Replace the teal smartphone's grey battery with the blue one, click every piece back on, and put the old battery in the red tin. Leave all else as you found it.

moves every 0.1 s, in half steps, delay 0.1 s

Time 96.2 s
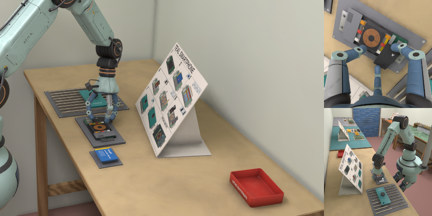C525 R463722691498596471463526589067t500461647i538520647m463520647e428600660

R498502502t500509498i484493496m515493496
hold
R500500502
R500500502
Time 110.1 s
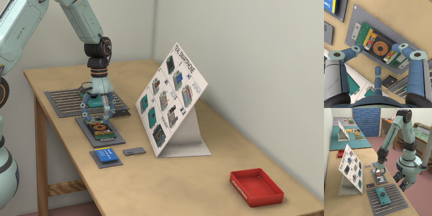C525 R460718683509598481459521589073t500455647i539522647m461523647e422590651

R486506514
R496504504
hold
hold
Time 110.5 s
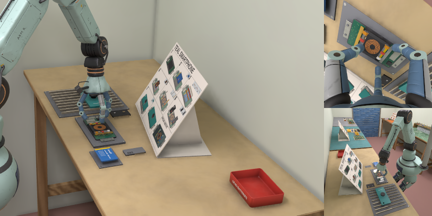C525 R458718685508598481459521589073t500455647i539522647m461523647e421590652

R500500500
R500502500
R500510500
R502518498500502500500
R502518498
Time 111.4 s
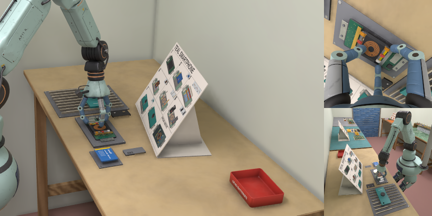C525 R458722685508598481460520589059t500466647i535518647m465518647e423592654

R500500502t500501499i493498498m506498498
R500500502t500504498i489496497m511496497
R498500504t500507497i486494496m514494496
R498500504
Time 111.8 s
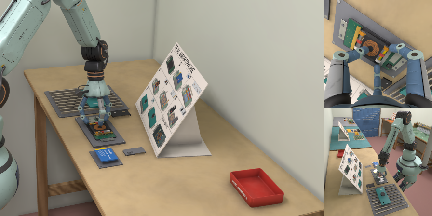C525 R458722686508598481460520589056t500470645i535516647m465516647e423592654

hold
R500500502t500501500
R500498502
hold
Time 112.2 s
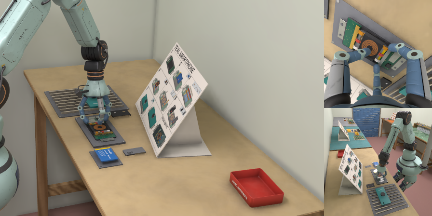C525 R458722686508598481460521589053t500472644i535515646m465515646e423592654

R500496502
hold
R500496500
R500496500
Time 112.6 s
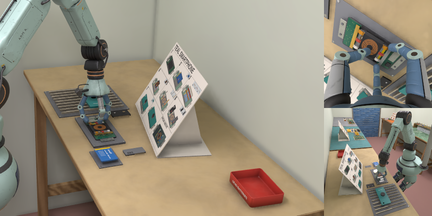C525 R458721686508598481460521589053t500472644i535515646m466515646e423592654

R500494500
R500492500
R500490500
R500486500
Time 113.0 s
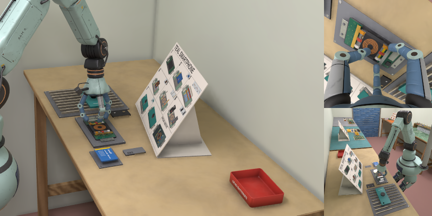C525 R458720686508598481460520589053t500472644i535515646m466515646e422591653

R500482500
R500488500
hold
R500500500
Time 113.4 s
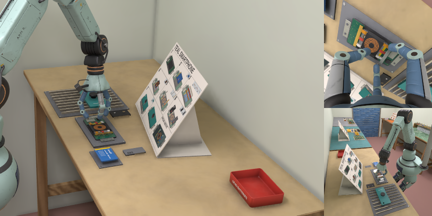C525 R458717686508598481460520589053t500472644i535515646m466515646e421590652

hold
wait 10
R512498508
R527496519
R545500531
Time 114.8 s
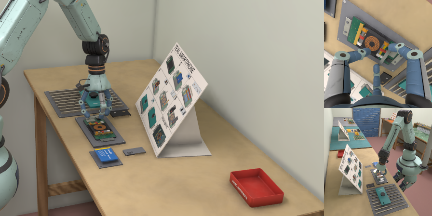C525 R460717687508598481460520589053t500472644i535515646m466515646e421590652

R563506542502502500500
R575516550502504500500
R577522552500504500500
R561526542500504498500
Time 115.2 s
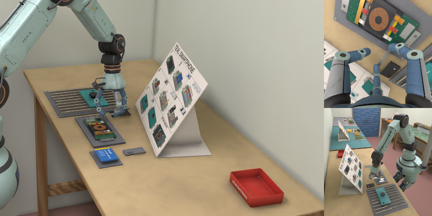C525 R476720698507598481462520590053t500472644i535515646m466515646e430601660

R541528529502504498500
R524524515
R510516506t500499500i486496496m513496496
R502510502500500498500t500495501i491498498m509499498
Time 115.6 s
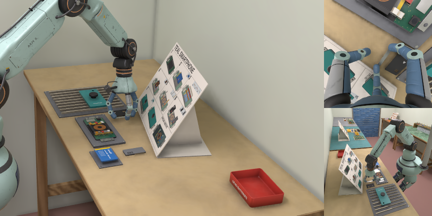C525 R482725702507598482464520591053t500472644i535515646m465514646e435608663

R500508500t500488502i499503500m501503500
Rt500484502i504506500m495507500
R500502498i505507500m494507500
Ri505508500m495507500
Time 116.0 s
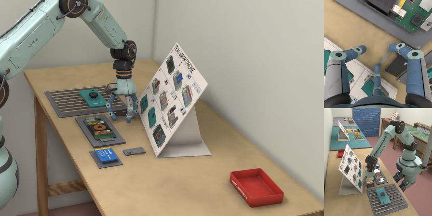C525 R482726702508598481464520591069t500457646i538519646m462519646e435608664

R500500498i502505500m498504500
Ri500502500
hold
hold
R500492500
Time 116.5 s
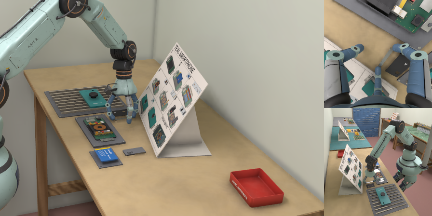C525 R482726702508598481464520591075t500455646i539523646m461523646e435608664

R500484498t500501500i499499500m501499500
R496476488t500500501
R489472472i500499500
R481472449
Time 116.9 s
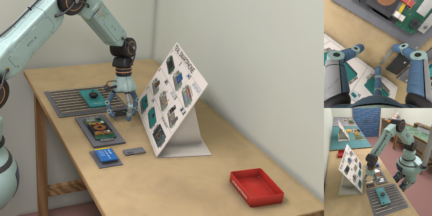C525 R481722700508598482464520591074t500455647i539523646m461523646e434606662

R474478427500498500500
R468484415
R468488413498498502500
R468494413498496502500
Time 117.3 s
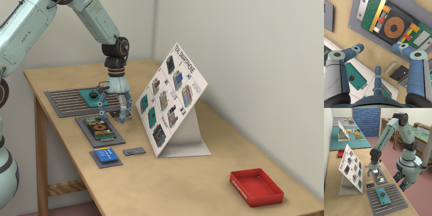C525 R474717682508598482462520591074t500455647i539522646m461522646e428593650

R468498415498496500500
R474502429498498500500
R479504447498498500500
R489506468
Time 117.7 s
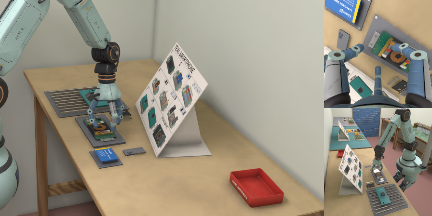C525 R468717666509598482460520589074t500455647i539522646m461522646e424587642

R494506484
R498506494
hold
R500500500500498500500
